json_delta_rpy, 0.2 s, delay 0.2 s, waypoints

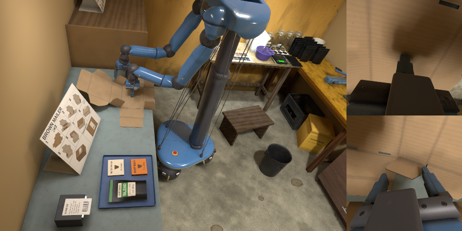R 580 -70 882, 13 1 -99, 88 45 12, 77. L 486 58 815, 0 0 -100, -100 -8 0, 0. Base. Camera 418 1444 1983, -14 -71 -69, -99 4 16

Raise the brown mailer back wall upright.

{"right": {"position": {"x": -70.3, "y": -6.3, "z": 9.6}, "rotation": {"roll": -0.9, "pitch": 12.7, "yaw": 1.7}, "grip": 0.81}, "left": {"position": {"x": -1.2, "y": 1.4, "z": -9.2}, "rotation": {"roll": 0.0, "pitch": -0.1, "yaw": 0.8}}, "base": {"forward": -0.1, "left": 0.3, "turn_left": 0.0}}
